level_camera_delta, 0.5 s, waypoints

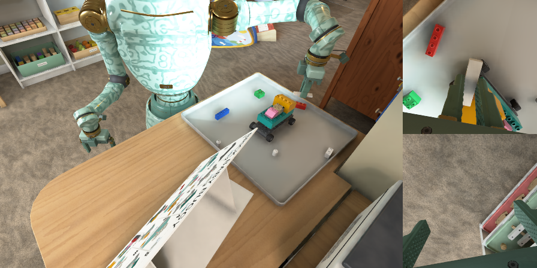R -450 881 694, 0 100 0, 100 0 -2, 110. L 365 526 678, 0 100 0, -20 0 -98, 15. Base. Camera 1440, 1 74 67, 100 -1 0

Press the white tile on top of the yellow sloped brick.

R500501501 L438486478501572500497 B500500500
